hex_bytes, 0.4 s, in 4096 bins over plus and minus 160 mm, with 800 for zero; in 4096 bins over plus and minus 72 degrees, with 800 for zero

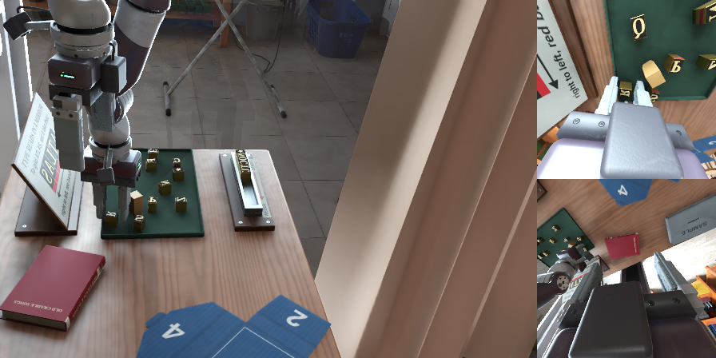R -185 397 668, 0 100 0, -13 0 -99, 94. L -210 676 891, 0 100 0, 100 0 -6, 31. Base. Camera 1485, 6 54 84, 99 -12 0

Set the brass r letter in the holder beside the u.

8008008008008008000007F9805802800800800FF8800800800
